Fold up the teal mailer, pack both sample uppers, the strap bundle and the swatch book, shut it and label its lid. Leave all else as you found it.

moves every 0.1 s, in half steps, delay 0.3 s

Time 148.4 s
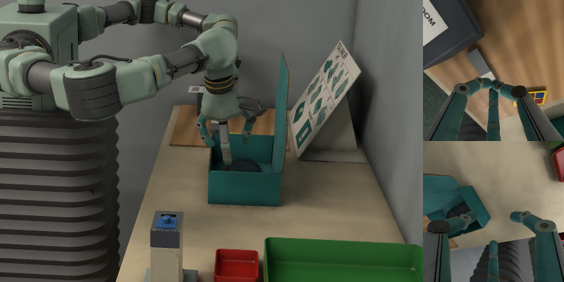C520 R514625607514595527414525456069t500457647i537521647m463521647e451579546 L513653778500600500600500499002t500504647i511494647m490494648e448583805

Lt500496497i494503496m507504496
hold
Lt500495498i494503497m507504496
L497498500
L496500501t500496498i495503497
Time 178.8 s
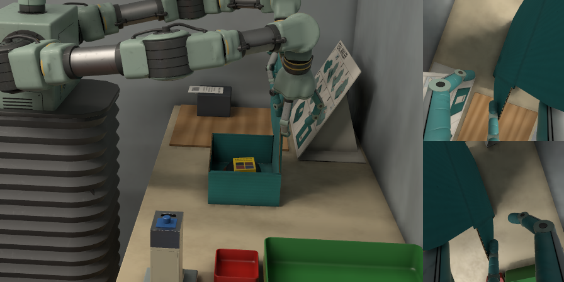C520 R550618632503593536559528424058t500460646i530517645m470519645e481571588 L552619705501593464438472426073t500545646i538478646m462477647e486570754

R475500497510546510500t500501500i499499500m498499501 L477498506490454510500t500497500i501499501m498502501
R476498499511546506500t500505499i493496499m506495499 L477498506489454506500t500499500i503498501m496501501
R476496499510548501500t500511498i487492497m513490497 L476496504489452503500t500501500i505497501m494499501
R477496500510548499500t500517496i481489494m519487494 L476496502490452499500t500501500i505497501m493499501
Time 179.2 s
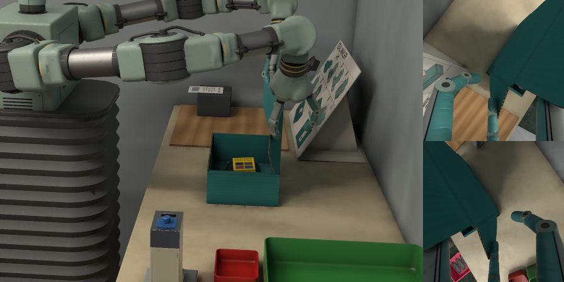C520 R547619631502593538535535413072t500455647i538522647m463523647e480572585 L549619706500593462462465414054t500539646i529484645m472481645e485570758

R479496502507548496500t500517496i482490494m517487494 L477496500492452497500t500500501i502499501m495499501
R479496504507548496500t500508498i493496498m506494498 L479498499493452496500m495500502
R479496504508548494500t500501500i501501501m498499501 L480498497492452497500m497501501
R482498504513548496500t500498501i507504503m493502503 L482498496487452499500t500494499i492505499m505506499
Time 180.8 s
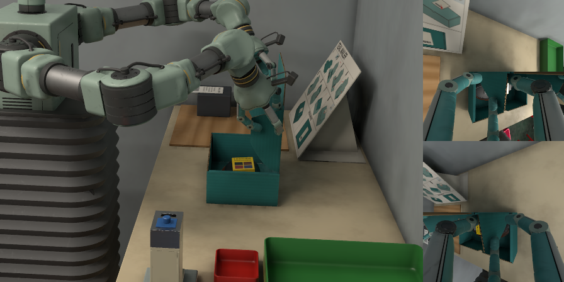C520 R538620634541580544452560436042t500470646i525515646m476517646e465585559 L540620703540580455546440434052t500532647i528484647m468480648e471581784

R492492514473464490500t500504500i499499501m500496501 L491492486527536487500i488507495m514509494
R492494514473464490500t500500502i504502504m495499504 L491494489527536487500t500491497i490506496m511508495
R493494513475466492500 L491494489525532489500t500496500i497501500m502504500
R490496510479472493500t500497502i505503503m493500504 L490496493520528491500t500496500i497502500m503505500
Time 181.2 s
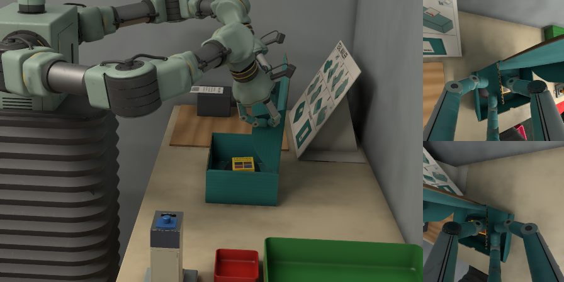C520 R537619636540583539466553423009t500484642i509505639m493508639e467581561 L539619701538583459532447421020t500520643i514492642m485489642e473577781

R490498507484478496500t500494503i507504504m489502505 L491498494514522494500t500499501i499501501m501503501
R490502504489482497500t500498502i502501502m495499503 L492500497511518497500t500499501i500501502m500502501
R490502504492484497500t500503499i495497498m502495499 L492502497508516497500t500498500i499502500m501502500
R490502501492484497500t500510496i488493494m510491495 L490502499508516497500t500496499i497503499m503502499
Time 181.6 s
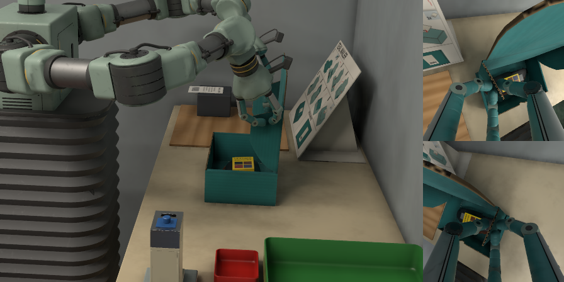C520 R536618638537586535483543411016t500482644i513508644m490510643e469577564 L538619700536586464513457411008t500514642i509494641m490493641e475573778

R490500501493486499500t500509496i488493494m510491494 L489502497506514497500t500495498i495505498m504503498
R487500501494488497500t500506498i492494496m507494496 L486502497506512497500t500494498i494506497m505503498
R486500503496492496500t500504498i494495497m505495497 L484502499504508496500t500494498i494507497m505504498
R482498504497494494500t500505498i494494497m506495497 L480502500t500492497i493508496m507505497
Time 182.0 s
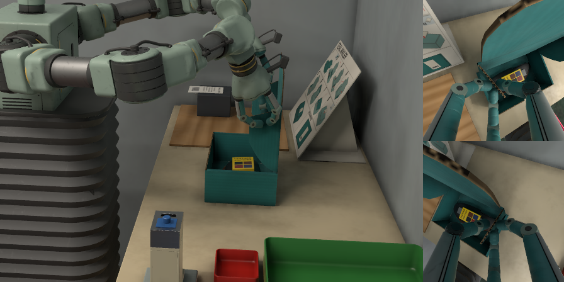C520 R535619638535588533493538408009t500486643i510507643m491507643e469576565 L537619700534588466503462407006t500513643i508493642m492495641e475572777

R480498503497498494500t500506498i493493496m507495497 L479500499501502496500t500491496i492509494m508506495
R479498504500500494500t500507497i492493495m508494495 L477500497500500494500t500490496i491510494m509506495
R480498503t500509496i491492494m509493494 L479498499
R484496501501500496500t500509496i490491494m510493494 L484498499t500490495i492511493m509507494
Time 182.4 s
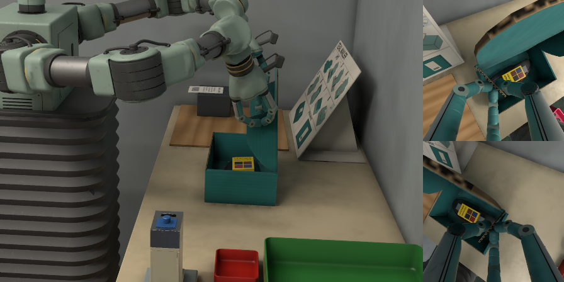C520 R533620638535588532498535406004t500487643i507506642m494505642e469575564 L535620700534588466499465406003t500512644i506493642m493495642e475572778

R490496501500500497500t500509496 L490498499t500489495i491512493m510507494
Ri490491493m510492493 L493498499499500499500
Rt500510495m511492493
Lt500489494i491513492m511508493
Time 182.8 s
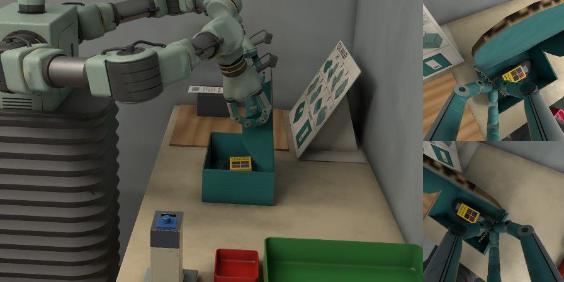C520 R530620638538587532499535406003t500488644i506506643m494505643e468576562 L532620700536587467498465406003t500511644i505493643m493495642e474572779

hold
Ri489490492
hold
L497498497
hold
R494500503503500497500t500511495i489491493 L493502499499500499500
R484506504504498496500 L484508501496502496500t500488494i491514492
R473516504508496491500 L472518503491504492500
R460526506513494487500 L460528506486506489500
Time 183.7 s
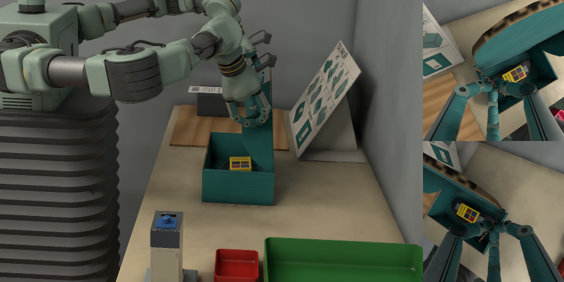C520 R530620638538587531499534406002t500488644i506506643m494505643e467575562 L532620700537587467498465406002t500511645i505493643m494495643e473572780

R453536504515492484500t500512494m512491492 L451538507484508487500
R449544503514488483500 L448544507484510485500
R452550500513486484500 L451550507487514485500
R455554497510484484500 L453554507487516485500
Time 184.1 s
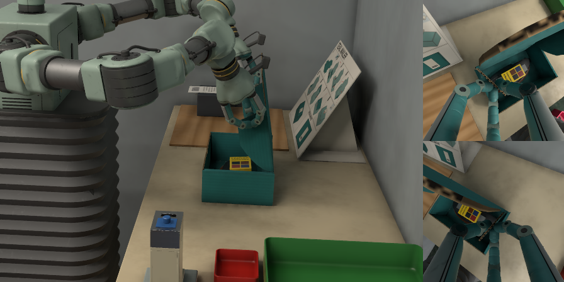C520 R527621639541584535502538407002t500488645i505506643m494505643e465578559 L529622700540584464495462407002t500512645i505494643m494496643e471574784

R459558493510484484500 L459556507490516484500t500486492i492513493
R462560493507484484500 L460556509491516486500
R463560492506486483500 L463556509493516484500
R467560493503488483500t500514492i488491492 L468556507496512484500
